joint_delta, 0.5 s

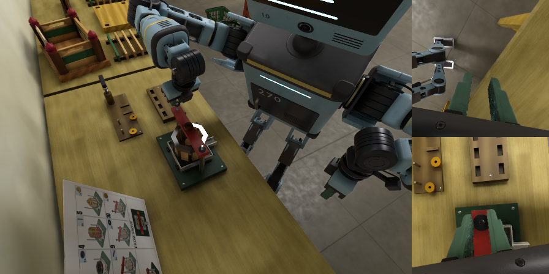R joints 149 51 -107 127 110 -109 0, 364 -289 1024, -12 -39 -91, -95 30 0, 20. L joints 148 65 -108 139 -74 87 -25, 341 257 982, 0 0 -100, 99 -11 0, 24. Torso joints 388. Base. Camera 774 129 1566, -50 -35 -79, -60 80 3

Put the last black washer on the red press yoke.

R500503496505493510502480 L501500501500501501500500 B500500500
